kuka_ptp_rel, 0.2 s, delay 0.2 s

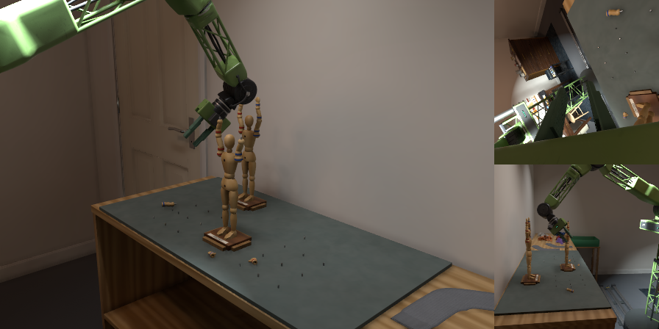R joints -8 62 80 24 78 -76, 844 210 1127, -64 31 -70, 68 -21 -71, 34. Torso joints 973. Base. Camera -25 -1043 1487, 64 72 -28, 75 -67 1

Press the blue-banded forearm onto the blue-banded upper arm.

PTP_REL {A1 -1.76, A2 2.43, A3 -0.27, A4 3.58, A5 -4.12, A6 -14.24}
